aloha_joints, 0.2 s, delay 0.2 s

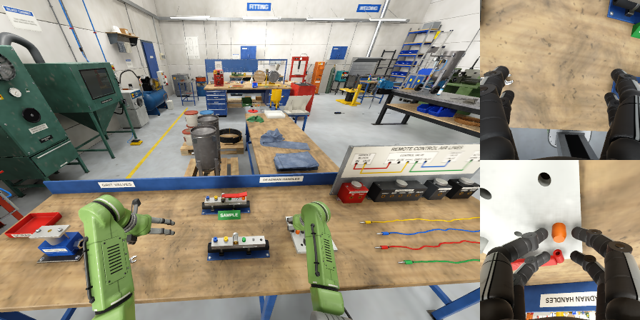R joints 13 -11 57 65 34 -103 -60, 587 -310 39, 42 -7 -91, 18 98 1, 30, tips 18 -23 146, 18 23 147, -18 22 147, -18 -22 147. L joints 22 -16 70 77 137 144 -154, 516 313 158, 38 -9 -92, 11 -98 14, 126, tips 18 74 147, 18 -74 147, -18 -74 147, -18 74 147. Torso joints 724. Base. Camera 122 -5 732, 84 -5 -54, -6 -100 0
[0.388, -0.282, 1.225, 1.338, 2.393, 2.515, -2.684, 1.00, 0.018, 0.074, 0.147, 0.018, -0.074, 0.147, -0.018, -0.074, 0.147, -0.018, 0.074, 0.147, 0.232, -0.193, 0.994, 1.132, 0.590, -1.806, -1.047, 0.23, 0.018, -0.023, 0.146, 0.018, 0.023, 0.147, -0.018, 0.022, 0.147, -0.018, -0.022, 0.147, 0.724, 0.000, 0.000, 0.000]

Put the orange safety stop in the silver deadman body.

[0.387, -0.281, 1.224, 1.337, 2.393, 2.515, -2.684, 1.00, 0.018, 0.074, 0.147, 0.018, -0.074, 0.147, -0.018, -0.074, 0.147, -0.018, 0.074, 0.147, 0.232, -0.194, 0.992, 1.132, 0.589, -1.804, -1.048, 0.07, 0.018, -0.013, 0.146, 0.018, 0.012, 0.147, -0.018, 0.017, 0.147, -0.018, -0.015, 0.147, 0.724, 0.000, 0.000, 0.000]
